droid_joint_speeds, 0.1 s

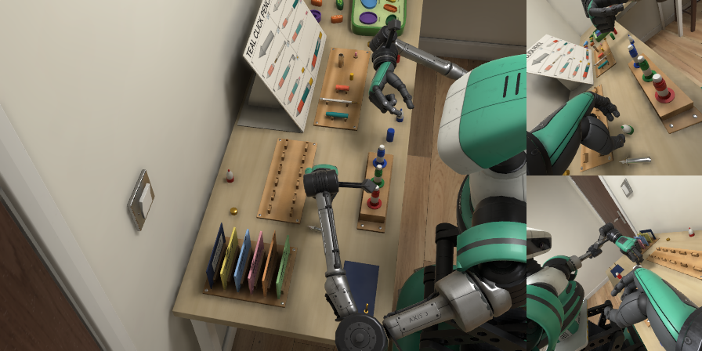R joints 2 51 32 116 141 -101 16, 304 -263 171, -71 65 -26, 68 73 -1, 12, tips 15 28 125, 15 67 126, 6 43 74, -10 40 66, -21 40 59. L joints 87 35 -68 112 86 -69 -12, 456 -35 67, 0 0 -100, -10 99 0, 33, tips 15 -23 125, 23 -71 125, 6 -71 125, -10 -40 66, -22 -39 59. Torso joints 128. Base. Camera 352 859 1298, 18 -60 -78, -98 -21 -6

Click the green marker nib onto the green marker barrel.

[0.00, 0.00, 0.01, 0.00, 0.00, 0.00, 0.00, 0.88, 0.000, 0.000, 0.000, 0.000, 0.000, 0.000, 0.000, 0.000, 0.000, 0.000, 0.000, 0.000, 0.000, 0.000, 0.000, -0.16, 0.01, -0.08, -0.03, -0.11, 0.12, -0.13, 0.76, 0.000, -0.010, 0.000, 0.000, 0.012, 0.000, 0.000, 0.011, 0.000, 0.000, 0.000, 0.000, 0.000, 0.000, 0.000, 0.000, 0.000, 0.000, 0.00]
